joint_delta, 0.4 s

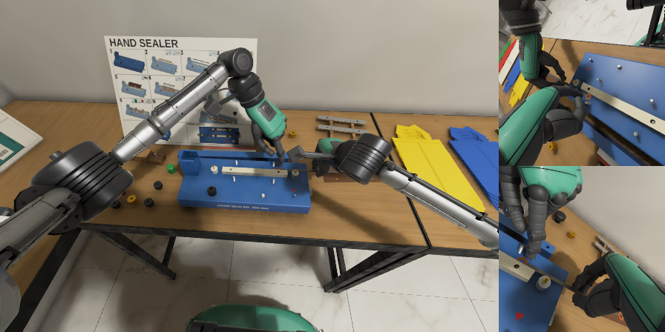R joints 43 48 -52 123 19 -80 62, 494 -144 54, 7 0 -100, 100 -5 7, 3, tips 15 37 124, 24 55 126, 6 56 125, -10 41 63, -21 40 57. L joints 67 14 -52 71 76 -91 -74, 538 4 81, 16 9 -98, 45 88 16, 0, tips 33 -78 94, 29 -110 121, 5 -40 64, -10 -37 58, -22 -37 55. Torso joints 213. Base. Head 4 43. Camera 151 6 495, 61 6 -79, 8 -100 -1

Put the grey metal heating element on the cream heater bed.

R505490501496496484508497t501503499i499498499m500499500r500500500l500500500 L499564548606531456590500t500501500i500501500m500500500r500500500l500500500 B500500500
